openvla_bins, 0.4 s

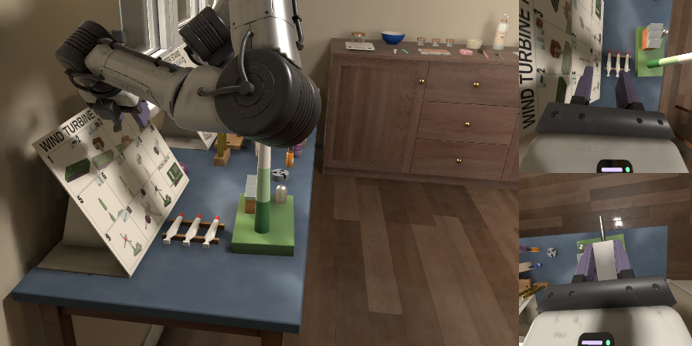R 12 -124 915, 62 72 31, -5 44 -90, 28. L -236 -107 880, 13 43 89, 97 11 -19, 38. Base. Camera 581, 3 -90 -43

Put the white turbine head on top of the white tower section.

128 133 130 128 128 128 48 128 128 128 128 128 128 103 128 128 128
